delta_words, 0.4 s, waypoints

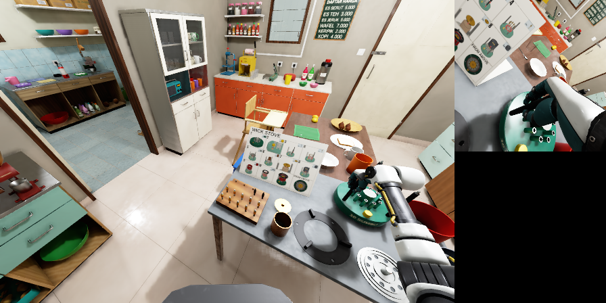R 587 575 440, 5 100 2, 14 -2 99, 8, tips 15 31 125, 24 54 125, 6 54 124, -10 43 56, -22 42 51. Base. Head -1 39. Camera 728, 0 63 78, 100 0 0

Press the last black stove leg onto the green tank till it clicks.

R right 1 up 4 near 1 tipnear 1 tipleft 1 close 8t501513497i499496499m500497499r500500500l500500500 B500500500
